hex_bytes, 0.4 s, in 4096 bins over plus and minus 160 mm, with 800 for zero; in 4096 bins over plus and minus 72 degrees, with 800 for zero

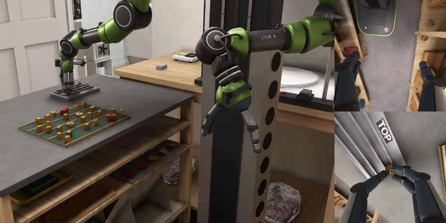R -444 479 1537, -13 99 5, 53 11 -84, 10, tips 0 -14 145, 12 15 146, -12 11 145. L 162 394 845, 0 100 0, 73 0 -68, 126, tips 0 75 145, 12 -74 147, -12 -74 147. Base. Camera 533, 0 36 93, 100 0 0

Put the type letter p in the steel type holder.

7C57E384175084C809FFF8008008008008008008008008007FE7FA7FF800800800000800800800800800800800800800800800800
